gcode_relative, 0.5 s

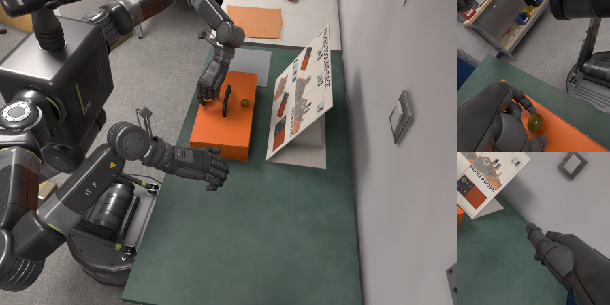R 477 -235 192, 16 5 -99, 95 26 17, 0, tips 64 96 79, 23 77 104, 5 80 110, -13 75 105, -31 66 89. L 401 175 88, -1 1 -100, 43 90 0, 21, tips 14 -23 124, 16 -74 125, 6 -45 63, -10 -43 56, -22 -42 51. Base. Camera 620 -692 862, -11 63 -77, 99 17 0

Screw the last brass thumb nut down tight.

T1 G91 G1 X-0.4 Y0.4 Z0.3
T2 G91 G1 X-2.0 Y0.3 Z-0.1 A-0.1 B-0.5 C45.6 S21.4
